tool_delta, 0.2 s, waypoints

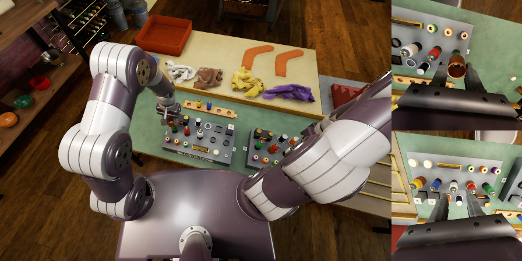R 449 635 264, 1 100 1, -100 1 -1, 41. L -119 677 412, -2 100 0, -97 -2 25, 38. Base. Head 0 62. Camera 866, 0 88 47, 100 0 0

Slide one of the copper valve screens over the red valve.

R500501500501501500500 L489433492502500499490 B500500500 E496500
